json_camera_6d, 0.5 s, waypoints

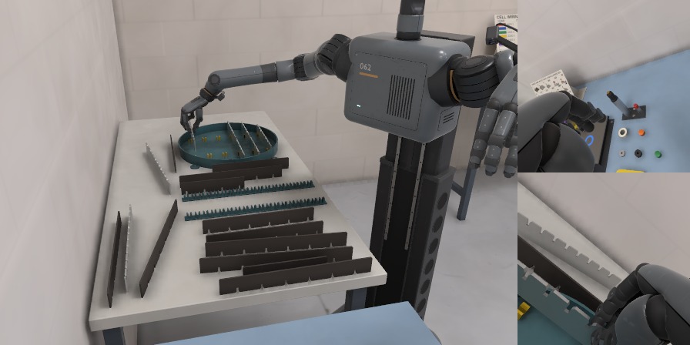R -268 -173 1793, -7 91 41, -96 5 -27, 0, tips 17 40 123, 24 54 125, 6 54 124, -14 43 56. L 364 -33 683, 0 90 43, 68 -32 66, 96, tips 17 13 122, 29 -106 123, 6 -107 125, -18 -107 121. Base. Camera 725, 0 -90 -44
{"right": {"position": [-0.268, -0.173, 1.793], "rotation": [0.263, 0.416, -0.871, -0.962, 0.047, -0.268], "gripper": 0.000, "thumb": [0.017, 0.040, 0.123], "index": [0.024, 0.054, 0.125], "middle": [0.006, 0.054, 0.124], "ring": [-0.014, 0.043, 0.056]}, "left": {"position": [0.364, -0.033, 0.683], "rotation": [-0.736, -0.289, 0.613, 0.677, -0.320, 0.663], "gripper": 0.096, "thumb": [0.017, 0.013, 0.122], "index": [0.029, -0.106, 0.123], "middle": [0.006, -0.107, 0.125], "ring": [-0.018, -0.107, 0.121]}, "base": [0.000, 0.000, 0.000]}

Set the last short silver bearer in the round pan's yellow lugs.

{"right": {"position": [-0.267, -0.163, 1.797], "rotation": [0.263, 0.416, -0.870, -0.962, 0.046, -0.268], "gripper": 0.000, "thumb": [0.020, 0.064, 0.112], "index": [0.023, 0.039, 0.118], "middle": [0.006, 0.042, 0.118], "ring": [-0.013, 0.043, 0.056]}, "left": {"position": [0.364, -0.033, 0.683], "rotation": [-0.736, -0.289, 0.612, 0.677, -0.320, 0.663], "gripper": 0.096, "thumb": [0.017, 0.013, 0.122], "index": [0.029, -0.106, 0.123], "middle": [0.006, -0.107, 0.125], "ring": [-0.018, -0.107, 0.121]}, "base": [0.000, 0.000, 0.000]}
